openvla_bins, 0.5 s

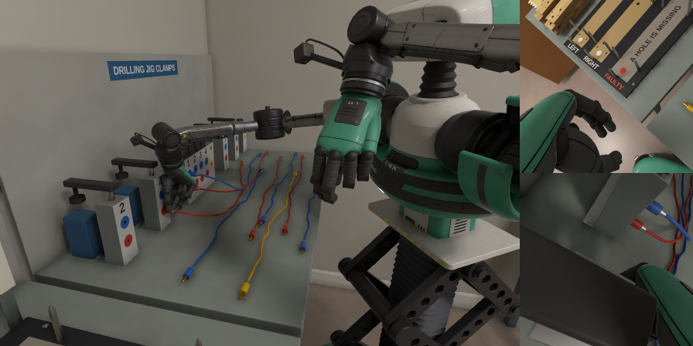R -256 98 863, -21 98 2, 30 4 95, 6, tips 13 39 123, 28 60 126, 4 60 126, -10 43 56, -22 42 51. L 112 19 467, 8 81 58, 50 -54 68, 24, tips 15 -27 124, 24 -67 125, 7 -67 125, -10 -41 66, -21 -39 60. Base. Camera 1310, 0 -94 -35

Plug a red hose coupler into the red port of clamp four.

140 131 127 128 134 124 0 128 128 128 128 128 128 128 128 128 128 128 128 128 128 128 128 128 128 128 128 128 65 128 128 128 128 128 128 128 128 128 128 128 128 128 128 128 129 128 128
